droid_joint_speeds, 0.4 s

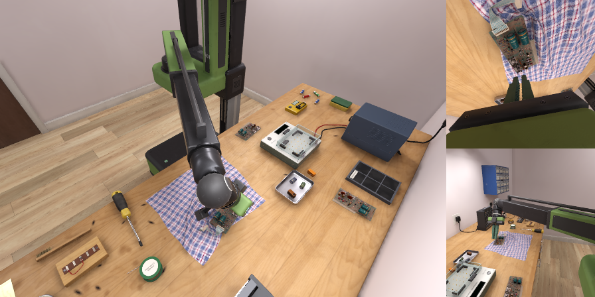R joints -60 336 27 -111 -116, 339 718 53, -54 -9 -83, 4 -100 8, 8. Torso joints 527. Camera 654 931 646, -51 -49 -70, -71 70 3

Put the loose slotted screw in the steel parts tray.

[-0.01, 0.007, -0.01, -0.02, -0.06, 0.92, 0.000]
